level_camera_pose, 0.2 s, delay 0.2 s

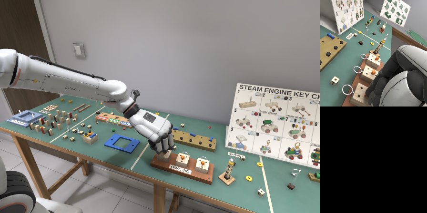R 21 460 528, 19 98 5, 91 -16 -39, 0, tips 30 62 114, 25 65 176, 9 61 106, -14 57 94, -32 55 85. Camera 530, 1 45 89, 100 -2 0
R505615382519598505591484461000t500500500i500500500m500500500r500500500l500500500

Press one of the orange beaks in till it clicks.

R505616382517598504591486461000t500501500i499504501
